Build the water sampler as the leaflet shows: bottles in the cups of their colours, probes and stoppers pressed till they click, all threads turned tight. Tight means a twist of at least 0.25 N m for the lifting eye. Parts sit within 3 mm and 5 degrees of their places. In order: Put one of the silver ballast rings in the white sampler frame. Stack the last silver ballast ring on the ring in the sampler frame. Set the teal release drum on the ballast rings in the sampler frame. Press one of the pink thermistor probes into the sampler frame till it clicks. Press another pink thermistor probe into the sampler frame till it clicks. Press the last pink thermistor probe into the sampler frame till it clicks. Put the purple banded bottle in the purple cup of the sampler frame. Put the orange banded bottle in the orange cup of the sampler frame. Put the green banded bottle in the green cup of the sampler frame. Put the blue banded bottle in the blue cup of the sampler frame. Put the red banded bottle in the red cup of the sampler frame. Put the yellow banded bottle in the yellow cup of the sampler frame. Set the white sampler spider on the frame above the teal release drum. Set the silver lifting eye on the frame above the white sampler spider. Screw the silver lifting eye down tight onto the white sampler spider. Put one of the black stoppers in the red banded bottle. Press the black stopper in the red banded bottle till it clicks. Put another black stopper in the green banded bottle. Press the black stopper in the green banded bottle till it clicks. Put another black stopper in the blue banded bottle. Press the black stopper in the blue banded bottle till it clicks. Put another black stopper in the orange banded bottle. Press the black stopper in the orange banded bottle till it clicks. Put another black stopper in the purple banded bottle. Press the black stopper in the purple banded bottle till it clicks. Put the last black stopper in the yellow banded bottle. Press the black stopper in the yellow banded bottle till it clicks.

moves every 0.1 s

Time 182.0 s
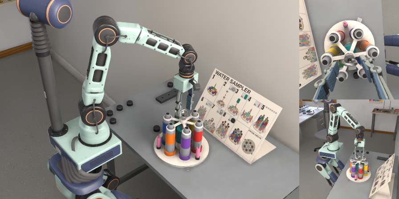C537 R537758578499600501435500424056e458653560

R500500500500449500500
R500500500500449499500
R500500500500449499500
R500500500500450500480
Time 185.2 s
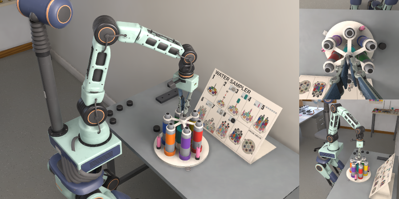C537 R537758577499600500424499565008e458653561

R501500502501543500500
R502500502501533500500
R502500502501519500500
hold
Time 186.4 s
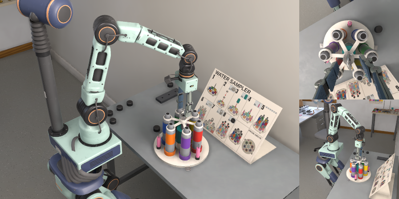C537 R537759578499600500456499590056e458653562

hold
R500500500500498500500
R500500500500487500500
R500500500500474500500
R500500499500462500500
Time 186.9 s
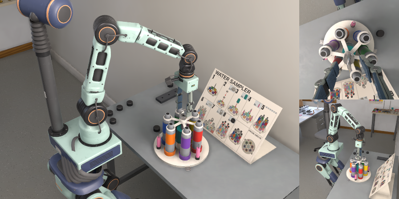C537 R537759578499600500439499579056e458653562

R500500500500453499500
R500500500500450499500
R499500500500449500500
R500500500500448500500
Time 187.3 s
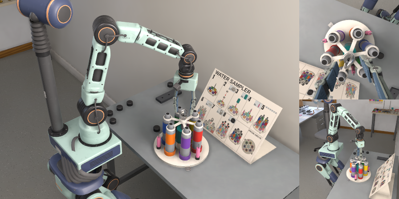C537 R537759578499600500402499518056e458653561

R500500500500449500500
R500500500500449500500
R500500500500449500500
R500500500500449500500
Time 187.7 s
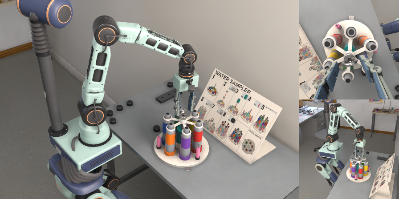C537 R537759578499600501416500445056e458653560

R500500500500449500500
R500500500500450500500
R500500500500449500500
R500500500500448499500e501500495
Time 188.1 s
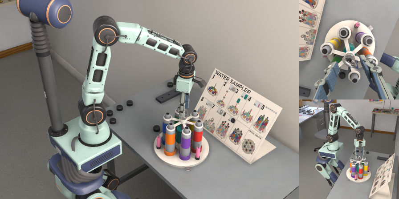C537 R537759578499600501477501403056e458653560

R500500500499450499480
R500500499499458500500
R500500501500467500500
R501500500500482500500
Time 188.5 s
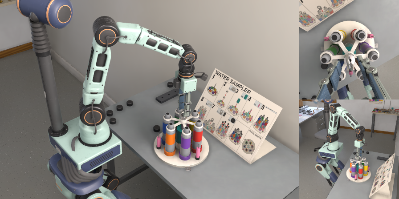C537 R537759578500600501540501408037e458653558

hold
R500500500
R500500500500500500464
hold
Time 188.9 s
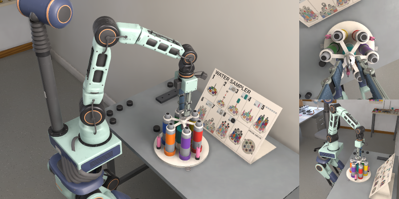C537 R537759578500600501545501411034e458653558

hold
hold
hold
hold
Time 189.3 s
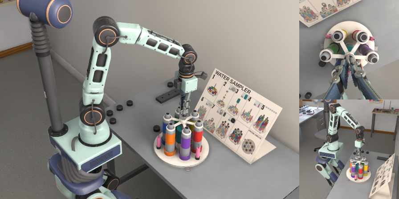C537 R537759578500600501545501411008e458653558

R499500500500502500500
R499500500500512500500
R499500500500523500500
R499500500500533500500
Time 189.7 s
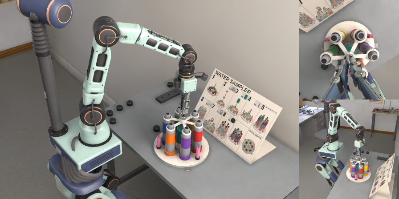C537 R537759578500600500528500404008e458653559

R499500500501540500500
R499500500501544500500
R499500501500545500500
R499500501500545500500
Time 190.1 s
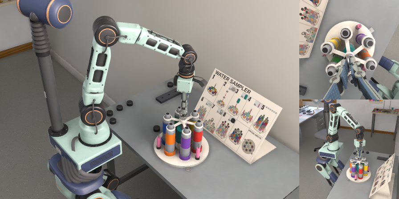C537 R537759578500600500467500406008e458653559

R499500501501543500500
R499500501501537500500
R500500502501528500500
R500500502500516500500
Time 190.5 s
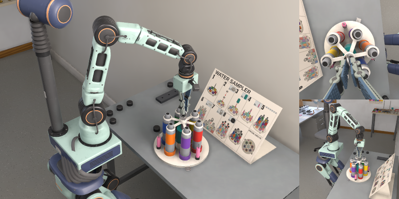C537 R537759577500600500423500436008e458653560

R500500502500507500500
hold
hold
R500500502500503501515
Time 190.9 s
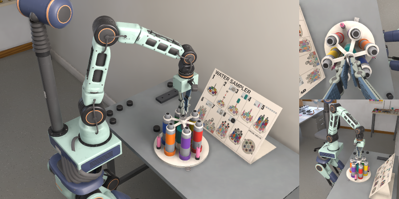C537 R537759577500600500421500439008e458653560

hold
hold
R500500500500501500500
hold
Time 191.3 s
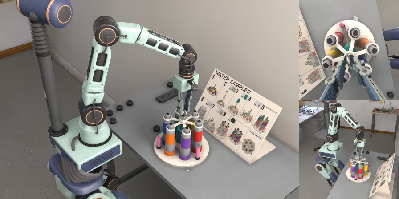C537 R537759578499600500420499441023e458653560

hold
R500494500
R499485501
R495481505
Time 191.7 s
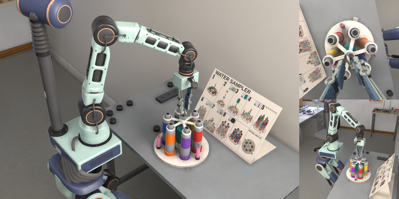C537 R537756578499600500419500441023e457652559

R489485511
R484495518
R478507525
R473518530500500500536
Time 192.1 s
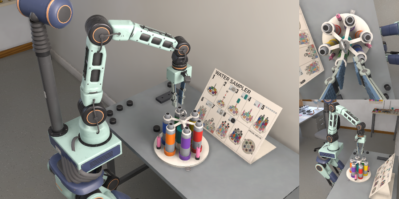C537 R529754587499600500419500441023e452651559

R471525533
R472529532
R473533530
R476537527
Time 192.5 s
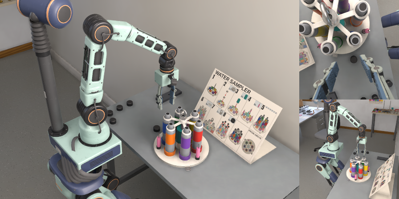C537 R516768600500600500419499441059e451651561

R479541524
R482545521
R485548516
R490547511501499500500
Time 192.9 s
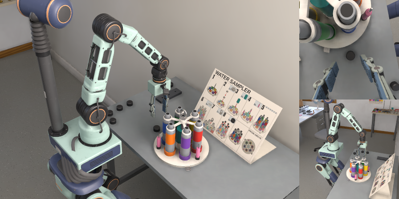C537 R509788608499600499419499441059e459654568

R493545508
R496538505
R498530502
R499518500
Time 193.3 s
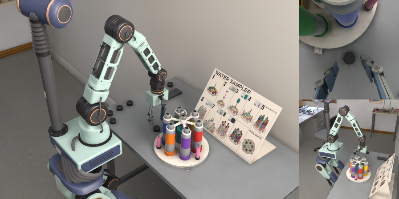C537 R507803609499600499420499440059e469659577

hold
R500501500
hold
hold
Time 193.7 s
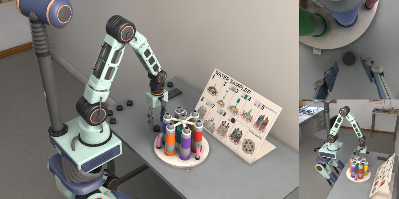C537 R507804609500600500420499440059e470660578

R500509500
R500518501
R500520501e516510508
R500516501
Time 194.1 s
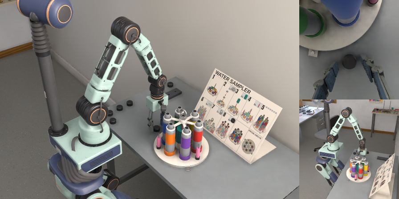C537 R507810610499600499420499440059e475662581

R500509500500500500500
hold
R500500500
R500500500500500500460
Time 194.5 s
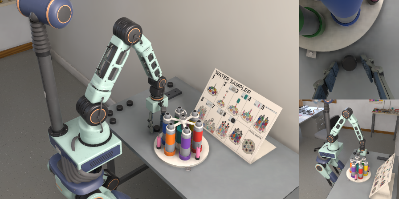C537 R507812610499600499420499440059e477664582

R500500500500500500460
R500500500500500500460
R500500500500500500460
R500500500500500500465
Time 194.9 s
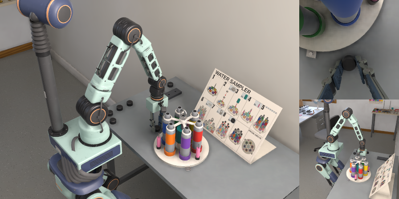C537 R507812610499600499420499440034e477664582

hold
hold
hold
R500488499
R500475499
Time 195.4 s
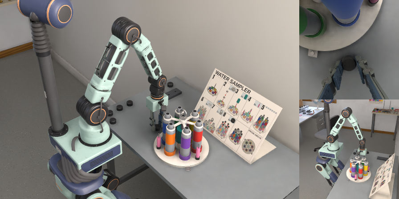C537 R507809609500600500420499440034e475663581

R502462498
R504454497
R507449494
R510447492
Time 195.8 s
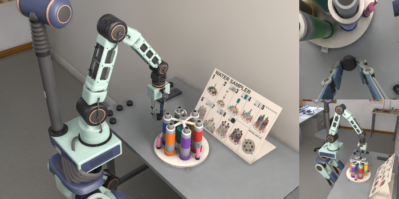C537 R509789608500600500420500440034e463655571

R514448488499499500500
R517450484
R522454481
R526456478
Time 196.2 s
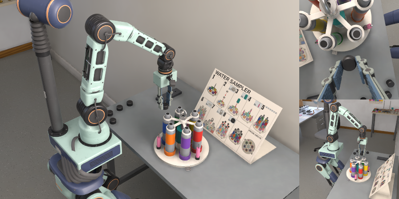C537 R518767601500600500420500439034e453652563

R530461475
R533465472499499500500
R536470469
R538474468
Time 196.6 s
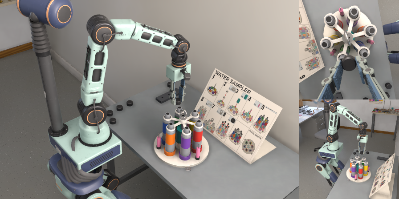C537 R532753589499600500421499439034e454652560

R539479466500500500500
R539485467500499500500
R536496470
R532507473
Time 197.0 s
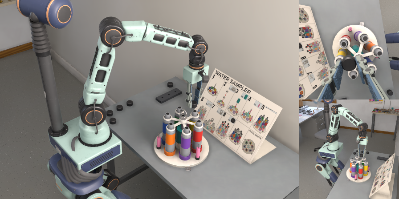C537 R549748576499600500422499438034e464654561

R524521480
R516530488
R508530495
R503524498
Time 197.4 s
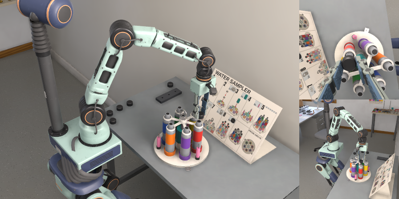C537 R555760571499600500422499438034e473657562

R500514499
hold
hold
hold
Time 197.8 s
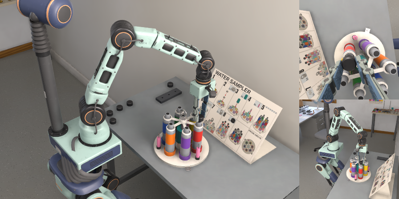C537 R555762571500600500422500438034e473658562

R499504501
R498508501
R499509500
R500507500
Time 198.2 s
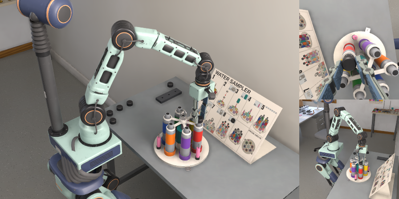C537 R554765571500600500422500438034e474658562

R500507500
R500507500
R500505500
R500503500e501501496
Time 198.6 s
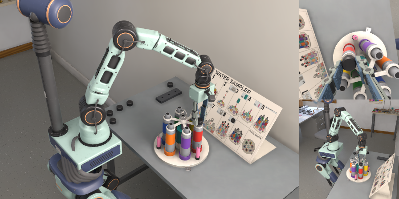C537 R554768571500600500422500438034e475659562

R500502500
hold
hold
R500501500500500500511
hold
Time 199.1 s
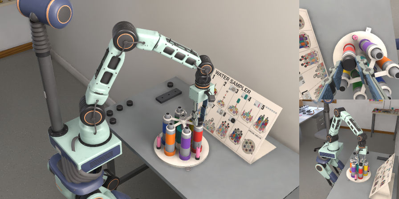C537 R554768571500600500422500438034e475659561

hold
hold
R500495500
R500488500
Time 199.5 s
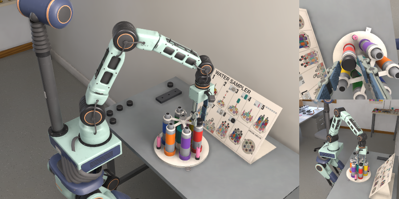C537 R554768571499600500422500438045e475659561

R500486500
R500491499
R500496499
hold
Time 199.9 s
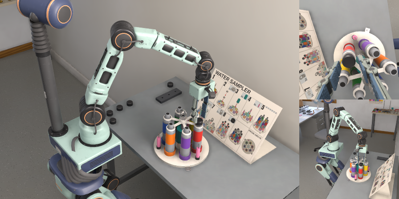C537 R554763571500600500422500438045e473658561

hold
R500500501500500500469
hold
hold
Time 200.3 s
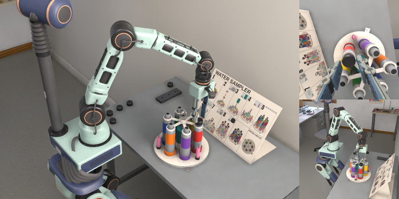C537 R554763571500600500422500438034e473658561

hold
hold
hold
hold
R500504500
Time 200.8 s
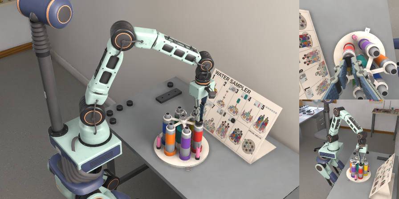C537 R554763571500600500422500438014e473658561

R500507500
R500509500
R500511500
R500514500
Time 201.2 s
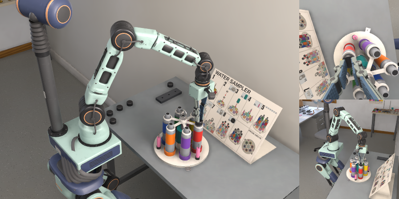C537 R554764571500600500422500438014e474658561

R501516500
hold
hold
hold
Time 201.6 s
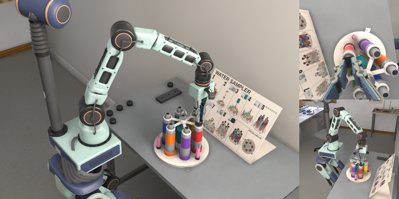C537 R554764571500600500422500438014e474658561

R500498500
R498479502500499501500
R493466507500497500500
R486465513500496499540
